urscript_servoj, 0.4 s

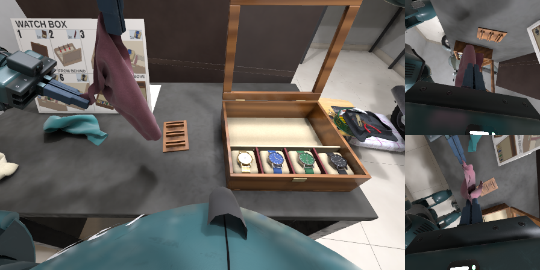R joints 124 -14 -80 54 -62 100 -11, 385 166 346, 1 16 -99, 100 -5 0, 2. L joints 118 90 -110 109 -37 74 111, 376 290 201, 9 -82 -56, 99 11 0, 2. Torso joints 253. Base. Head 6 49. Camera 107 8 429, 66 7 -75, 10 -100 0
servoj([2.1569, -0.2477, -1.3953, 0.9361, -1.0745, 1.7472, -0.1984]) # right
rq_move(251) # right
servoj([2.0528, 1.5733, -1.9224, 1.9020, -0.6390, 1.2869, 1.9319]) # left
rq_move(251) # left
set_torso([0.253])
set_base([0.000, 0.000, 0.0000])
set_head([0.0997, 0.8513])

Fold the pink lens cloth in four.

servoj([2.1747, -0.2471, -1.3844, 0.9126, -1.0671, 1.7707, -0.2092]) # right
rq_move(255) # right
servoj([1.9765, 1.5754, -1.9772, 1.9390, -0.5246, 1.1475, 1.8036]) # left
rq_move(223) # left
set_head([0.1010, 0.8511])
